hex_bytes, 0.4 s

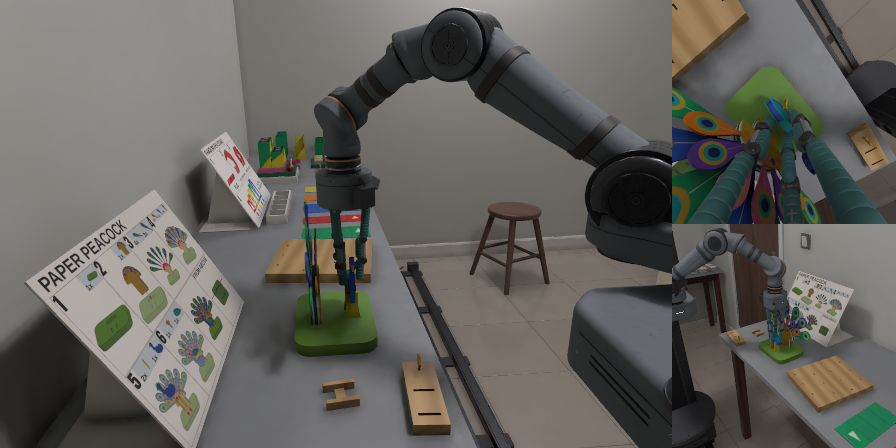R 7 370 801, 1 100 -1, 100 -1 7, 29. Base. Camera 476, -1 32 95, 100 4 0

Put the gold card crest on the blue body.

7EC970526805804839CAF800800800
